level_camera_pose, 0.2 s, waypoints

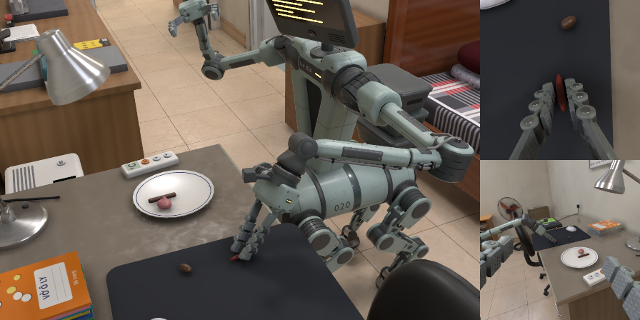R -151 449 1461, 7 7 -100, -94 33 -4, 116. L -23 724 819, -52 77 -36, -57 0 82, 18. Camera 751, -2 53 85, 100 4 0
R462612615507507400406533496116 L494681455448577464443500582018

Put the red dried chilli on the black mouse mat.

L494681455448577464443500582035
